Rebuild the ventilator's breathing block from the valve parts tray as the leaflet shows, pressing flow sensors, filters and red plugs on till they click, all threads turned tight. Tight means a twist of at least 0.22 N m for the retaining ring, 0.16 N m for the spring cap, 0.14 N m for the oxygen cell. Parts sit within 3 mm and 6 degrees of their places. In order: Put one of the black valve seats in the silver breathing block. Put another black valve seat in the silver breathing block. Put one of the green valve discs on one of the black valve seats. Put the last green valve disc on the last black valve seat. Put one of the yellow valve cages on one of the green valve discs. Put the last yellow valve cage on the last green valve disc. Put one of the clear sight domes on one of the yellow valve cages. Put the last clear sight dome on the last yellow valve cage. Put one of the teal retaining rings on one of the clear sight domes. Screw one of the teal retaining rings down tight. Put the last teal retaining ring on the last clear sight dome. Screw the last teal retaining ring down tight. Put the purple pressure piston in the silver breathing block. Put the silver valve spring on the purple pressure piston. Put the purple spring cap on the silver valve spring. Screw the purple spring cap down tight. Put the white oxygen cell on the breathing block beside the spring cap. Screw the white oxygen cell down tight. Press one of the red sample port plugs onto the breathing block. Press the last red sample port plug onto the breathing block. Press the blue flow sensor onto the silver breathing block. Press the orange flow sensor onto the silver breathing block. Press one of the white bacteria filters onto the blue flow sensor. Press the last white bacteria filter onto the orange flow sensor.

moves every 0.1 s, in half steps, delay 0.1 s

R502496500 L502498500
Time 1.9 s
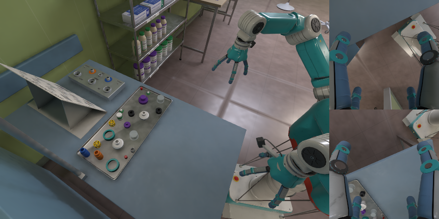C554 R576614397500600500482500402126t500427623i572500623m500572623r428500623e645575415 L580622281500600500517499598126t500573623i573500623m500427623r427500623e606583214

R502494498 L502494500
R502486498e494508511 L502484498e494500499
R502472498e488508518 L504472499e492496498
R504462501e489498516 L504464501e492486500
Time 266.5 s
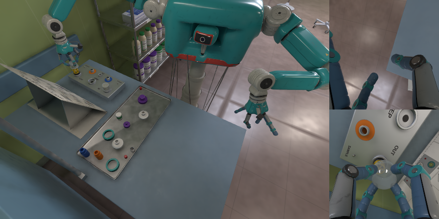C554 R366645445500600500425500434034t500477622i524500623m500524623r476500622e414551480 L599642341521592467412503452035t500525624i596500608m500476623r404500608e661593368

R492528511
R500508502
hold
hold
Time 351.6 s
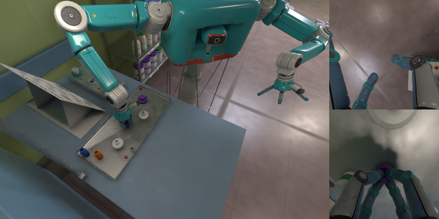C554 R452671357500600499482499402007t500490623i510500623m500510624r490500623e420562391 L648642379535592482448503415035t500525624i596500608m500476623r404500608e687592432

Re514484482
Re511484486
Rr512500494e511486486
Re516484481
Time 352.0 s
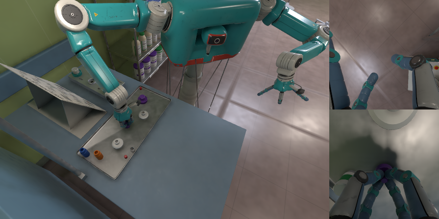C554 R451671357500600499482499402007t500490623i510500623m500510624r490500623e423558388 L648642379535592482448503415035t500525624i596500608m500476623r404500608e688592432

Re521482476
Re519482479
Re519486479
hold
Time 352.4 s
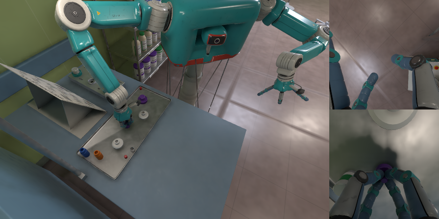C554 R452671357500600499482499402007t500490623i510500623m500510624r490500623e427554384 L648642379535592482448503415035t500525624i596500608m500476623r404500608e688592432

hold
R500492502
R500466502e479496534
R497438504500502500500e459492569
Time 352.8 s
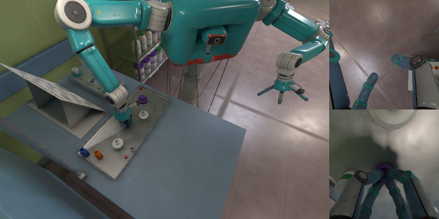C554 R452668357500600499482499402007t500490623i510500623m500510624r490500623e425554386 L648642379535592483448503415035t500525624i596500608m500476623r404500608e688592432

R480420516500510500500e446496603
R461416531500518500500
R439428547502526500500e459496628
R427446556502532500500e475492621
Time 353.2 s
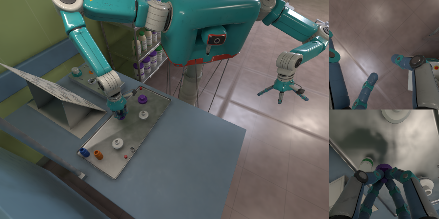C554 R444652363500600500470500405007t500490623i510500623m500510624r490500623e415553411 L648642379535592482448503415035t500525624i596500608m500476623r404500608e687592432

R418456563500534500500e490490616
R418460563500534500500e499492616
R418462563500536500500
R420464563500536500500e516476589
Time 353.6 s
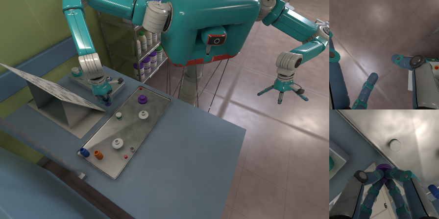C554 R426643376500600500446500416007t500490623i510500623m500510624r490500623e414551437 L648642379535592483448503415035t500525624i596500608m500476623r404500608e688593432

R417466565502534500500e524458564
R420472561502532500500e526452540
R435492548500526500500e521460519
R454508535500518500500e512474500
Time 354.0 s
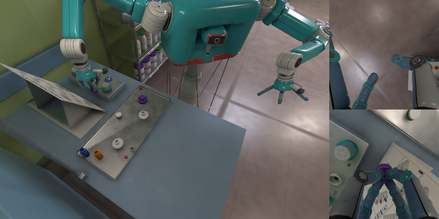C554 R410638389500600500428500431007t500490623i510500623m500510624r490500623e419542447 L648642379535592482448503414035t500525624i596500608m500476623r404500608e688592432

R476508518502510502500
hold
hold
hold
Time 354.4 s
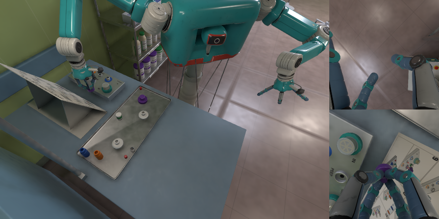C554 R407639392499600501425500434007t500490623i510500623m500510624r490500623e420541446 L648642379535592482448503415035t500525624i596500608m500476623r404500608e688592432

B500500499
B500500489
B500500472
R499498506 B500500455
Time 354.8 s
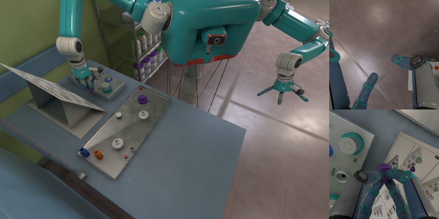C554 R405639396499600501423500436007t500490623i510500623m500510624r490500623e420541451 L646642376534592481445503416035t500525624i596500608m500476623r404500608e687592428

L498498500 B500499448
L498498498 B500498451
B500497461
B501496479
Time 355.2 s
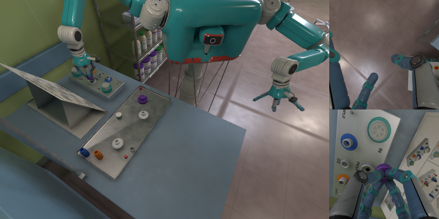C554 R399639417499600501415500447007t500490623i510500623m500510624r490500623e421540469 L634642364531592477435503424035t500525624i596500608m500476623r404500608e682593410

L502498502
R501498496 L502498502
hold
hold
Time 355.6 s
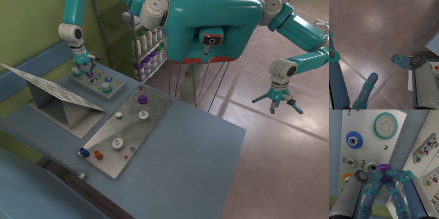C554 R399639418499600501414500448007t500490623i510500623m500510624r490500623e421541470 L634642363531592477434503425035t500525624i596500608m500476623r404500608e682592409

hold
hold
R486514518500506500500e499492487 B500500500
R472534535500512500500e495486473
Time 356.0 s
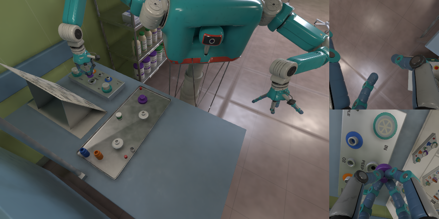C554 R398641419499600501414500450007t500490623i510500623m500510624r490500623e421540468 L634642363531592477434503425035t500525624i596500608m500476623r404500608e682592408

R462552545500516500500e488492461
R460562547500516500500e481504453
R472558535500512500500e478514457
R489548516
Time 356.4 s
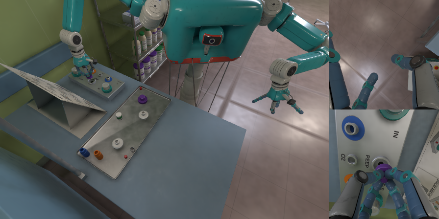C554 R391653428500600501409500459007t500490623i510500623m500510624r490500623e417540460 L634642363531592477434503425035t500525624i596500608m500476623r404500608e682592409

R497526504
hold
R500498502
hold
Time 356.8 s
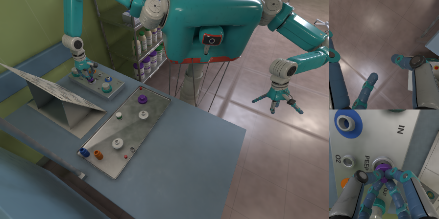C554 R390657429500600501409500459007t500490623i510500623m500510624r490500623e416542457 L634642363531592477434503425035t500525624i596500608m500476623r404500608e682592409

hold
R502502500
R504506503
R501508504
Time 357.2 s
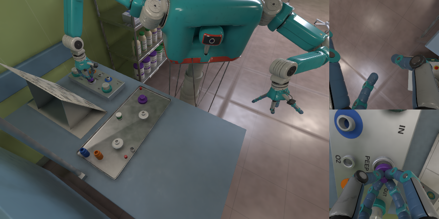C554 R390658429500600501409500459007t500490623i510500623m500510624r490500623e415542457 L634642363531592477434503425035t500525624i596500608m500476623r404500608e682592409

R502508502
R500508500
R500508500
R500508500
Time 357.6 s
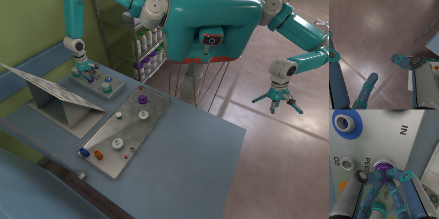C554 R390660429500600501409500459007t500490623i510500623m500510624r490500623e415544455 L634642363531592477434503425035t500525624i596500608m500476623r404500608e682592409

R500508502
R500506502
R500504500
R500502500
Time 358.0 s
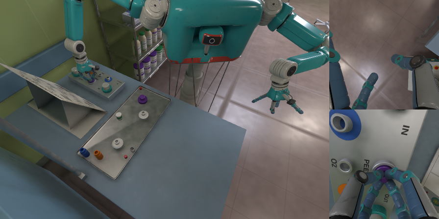C554 R391662429500600501409500459007t500490623i510500623m500510624r490500623e414544454 L634642363531592477434503425035t500525624i596500608m500476623r404500608e682592409

R500502502
hold
R500502502
hold
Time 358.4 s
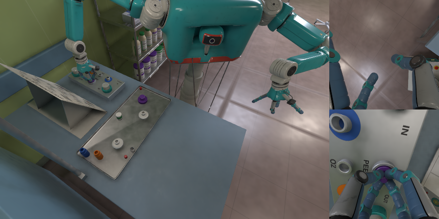C554 R391662429499600501409500459007t500490623i510500623m500510623r490500623e414545453 L634642363531592477434503425035t500525624i596500608m500476623r404500608e682592409

hold
Rt500505497i493500497m500493497r506500497
R500500502t500499500i499500500m500499500r501500500
Rt500498500i502500500m500502500r498500500
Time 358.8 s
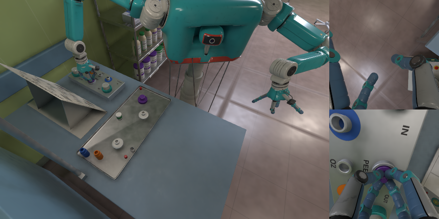C554 R390662429499600501409500459008t500489624i511500623m500510624r489500623e414545454 L634642363531592477434503425035t500525624i596500608m500476623r404500608e682592409

Rt500498500i503500500m500503500r497500500
Rt500497500i504500500m500504500r496500500
Rt500493500i507500500m500508500r493500500
Rt500492500i508500500m500509500r495500500
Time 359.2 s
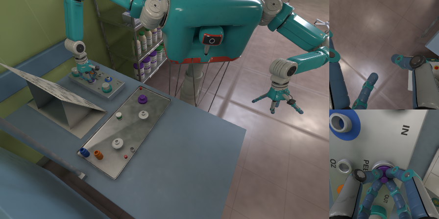C554 R390662429500600501409500459014t500486623i514500623m500513623r485500623e414545453 L634642363531592477434503425035t500525624i596500608m500476623r404500608e682592409

Rt500492500i508500500m500508500
R500494500t500497500i506500500m500506500r498500500
R502470498t500501500m500502500
R512446492t500496500i505500500m500504500r494500500
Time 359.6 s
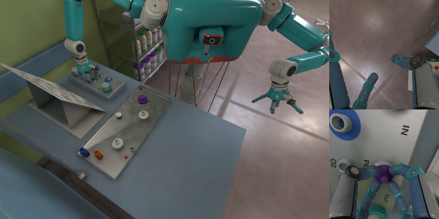C554 R391660429500600501409500459028t500480623i522500623m500521623r482500623e415543455 L634642363531592477434503425035t500525624i596500608m500476623r404500608e682592409

R539446471i503500500r494500500
R566460448500498500500
R578478436500496500500
R584490431500494500500
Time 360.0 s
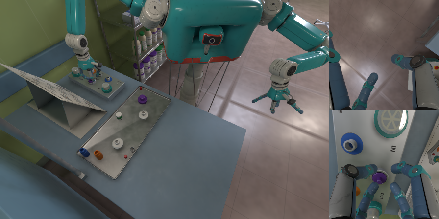C554 R403651419499600501409499458035t500476623i524500623m500524623r477500623e418537456 L634642363531592477434503425035t500525624i596500608m500476623r404500608e682592409

R582496431e488514471
R580498429500496498500
R577498424498496498500
R573498421498496500500
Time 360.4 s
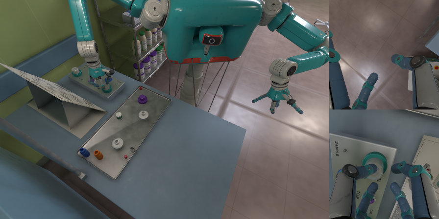C554 R420651403499600501411500455035t500475623i524500623m500524623r476500623e415541448 L634642363531592477434503425035t500525624i596500608m500476623r404500608e682593409

R570496418500496500500
R566496418500496498500
R563498413500496500500
R561498412500496500500
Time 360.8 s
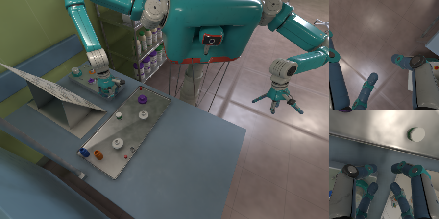C554 R434651385499600501412500452035t500475623i525500623m500524623r476500623e411550433 L634642363531592477434503425035t500525624i596500608m500476623r404500608e682592409

R559498410500496500500
R557498412500496500500
R553496409498494500500
R550496406e524534415
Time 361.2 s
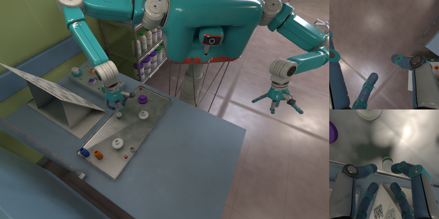C554 R447651364500600501414500449035t500475623i525500623m500524623r476500623e412560415 L634642363531592477434503425035t500525624i596500608m500476623r404500608e682592409

R546498403500496500500
R541496402500496500500
R537498401498496500500
R535500399498494500500
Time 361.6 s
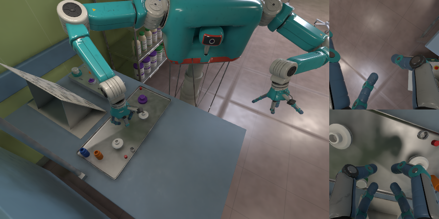C554 R456651343500600501415500447035t500475623i525500623m500524623r476500623e420567398 L634642363531592477434503425035t500525624i596500608m500476623r404500608e682593409

R535506401
R531514408500496500500
R521528437
R510536469498498502500
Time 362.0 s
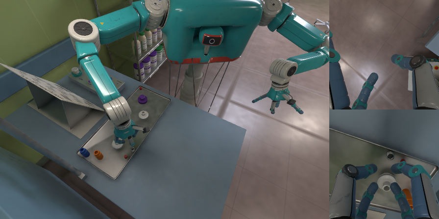C554 R462655324500600501417501444035t500475623i525500623m500524623r476500623e431575383 L634642363531592477434503425035t500525624i596500608m500476623r404500608e682593409

R500526492
hold
R500498502
hold
R500502502
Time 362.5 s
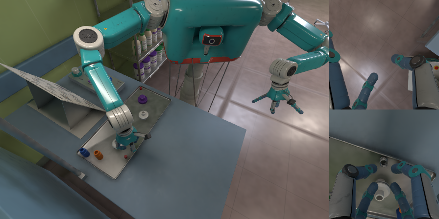C554 R463659323499600501417500444035t500475623i525500623m500524623r476500623e433578382 L634642363531592477434503425035t500525624i596500608m500476623r404500608e682593409

R502526502
R504554503e515526489
R502560502
R502550500
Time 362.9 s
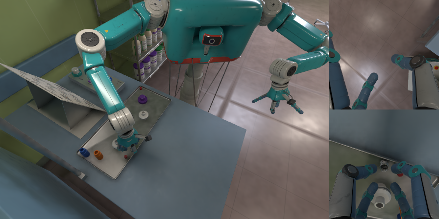C554 R463667323499600501417500444035t500475623i525500623m500524623r476500623e435582381 L634642363531592477434503425035t500525624i596500608m500476623r404500608e682593409

R500526502
hold
hold
hold
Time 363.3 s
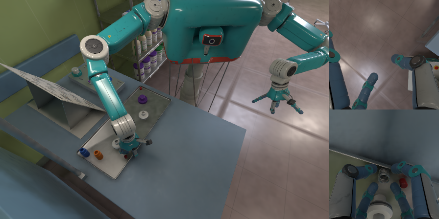C554 R463672323499600500417500444035t500475623i525500623m500524623r476500623e436584380 L634642363531592477434503425035t500525624i596500608m500476623r404500608e682593409

Rt500504500i496500500m500496500r504500500
Rt500505500m500495500
Rt500505500i495500500r505500500
Rt500505500i495500500m500495500r505500500
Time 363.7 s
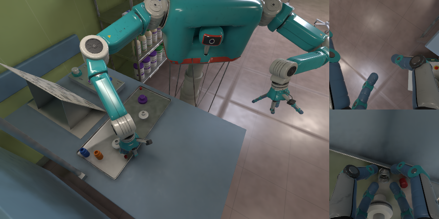C554 R463672323499600500417500444028t500479623i522500623m500521623r479500623e436584380 L634642363531592477434503425035t500525624i596500608m500476623r404500608e682593409

Rt500505500i495500500m500495500r505500500
Rt500505500i495500500m500495500r505500500
Rt500505500i495500500m500495500r505500500
Rt500505500i495500500m500495500r505500500
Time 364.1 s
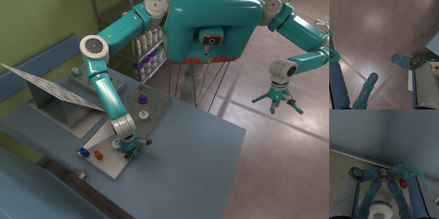C554 R463672323499600500417500444018t500485623i516500623m500516623r484500623e436584380 L634642363531592477434503425035t500525624i596500608m500476623r404500608e682593409

Rt500500499i497500500m500499500r503500500
Rt500504498i495500497m500494497r505500497
Rt500507496i490500494m500489494r510500494
Rt500510495i486500492m500486492r513500492
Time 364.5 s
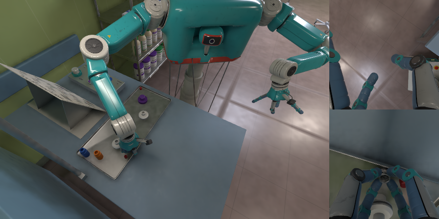C554 R463672323499600500417500444016t500486623i515500623m500515624r486500623e436584380 L634642363531592477434503425035t500525624i596500608m500476623r404500608e682593409

R500494502i487500493
R500466502r512500494
R499436504500502500500
R488416518500508500500i488500494
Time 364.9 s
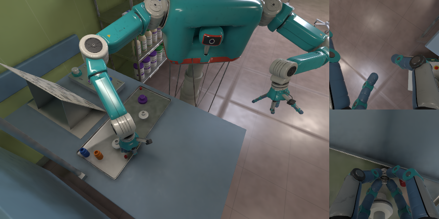C554 R463667323499600500417500444014t500486623i514500623m500514623r487500622e434581381 L634642363531592477434503425035t500525624i596500608m500476623r404500608e682593409

R474414539500516500500
R456436564500524498500
R444462584500528498500e440452575
R438482591500530500500e447456577
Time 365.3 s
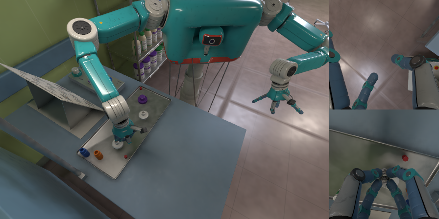C554 R456653333500600500410500456014t500487623i514500623m500514623r486500623e422570394 L634642363531592477434503425035t500525624i596500608m500476623r404500608e682592409

R438490593500530500500
R438494595502530500500
R436492595502530498500
R436492593500530498500
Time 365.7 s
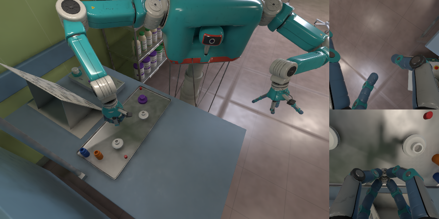C554 R442651353500600500403500477014t500486623i514500623m500514623r486500623e413561412 L634642363531592477434503425035t500525624i596500608m500476623r404500608e682592409

R438492593500530500500
R438492593502530500500
R436494593502530500500
R436494593500532500500
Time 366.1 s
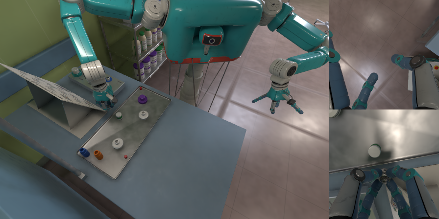C554 R429649373500600500400500499014t500486623i514500623m500514623r486500623e411551431 L634642363531592477434503425035t500525624i596500608m500476623r404500608e682592409

R438492593500530500500
R436492593500530500500
R436494593500530498500e517466567
R436494593500530498500
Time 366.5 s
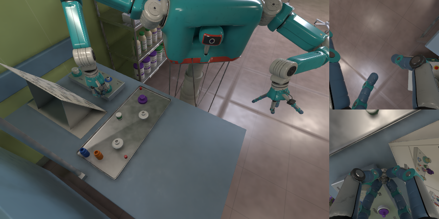C554 R415648394500600500403500522014t500486623i514500623m500514623r486500623e414542446 L634642363531592477434503425035t500525624i596500608m500476623r404500608e682592409

R437492589500530500500
R436492591502530502500
R436496593502530500500
R438502591500530500500e512494539
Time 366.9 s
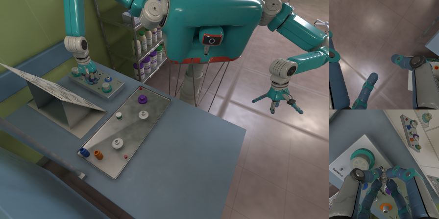C554 R401647413500600500410500544014t500486623i514500623m500514623r486500623e418537456 L634642363531592477434503425035t500525624i596500608m500476623r404500608e682592409

R440512586500528500500e505504534
R460528557500518500500
R479540530502510500500
R494528509
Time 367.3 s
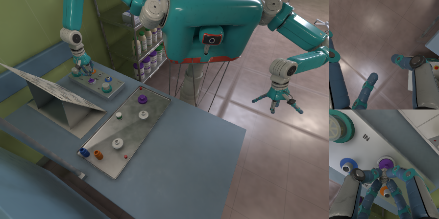C554 R391652429500600500419500558014t500486623i514500623m500514623r486500623e418539459 L634642363531592477434503425035t500525624i596500608m500476623r404500608e682592409

hold
hold
hold
hold
